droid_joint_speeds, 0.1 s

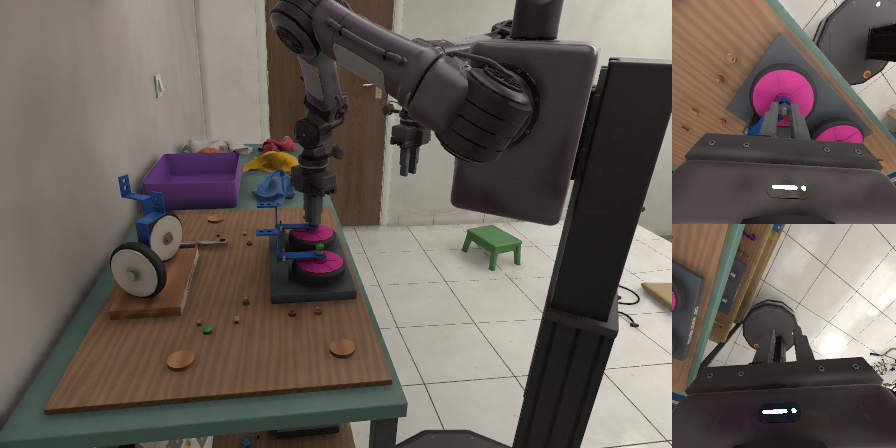R joints 131 68 -124 137 -83 13 -8, 335 -261 184, 0 0 -100, -29 -96 0, 26. L joints 115 -1 -130 90 -50 25 -106, 477 -14 104, 0 0 -100, -96 28 0, 16. Torso joints 764. Base. Camera -51 848 531, 43 -81 -40, -88 -48 2

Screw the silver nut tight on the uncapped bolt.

[0.00, 0.00, 0.00, 0.00, 0.00, 0.00, 0.00, 0.77, 0.01, -0.01, -0.03, -0.01, 0.02, 0.01, -1.90, 0.76, 0.000, 0.000, 0.000, 0.00]
